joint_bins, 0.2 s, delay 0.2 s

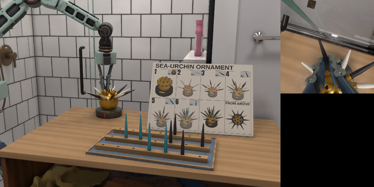R joints -18 41 -13 80 20 62 -107, 587 139 126, -4 16 -99, 97 26 0, 11. Torso joints 374. Base. Camera 685 -1342 425, 5 97 -22, 100 -5 0

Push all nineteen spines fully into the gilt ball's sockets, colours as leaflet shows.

128 128 128 128 128 128 128 0 128 128 128 128
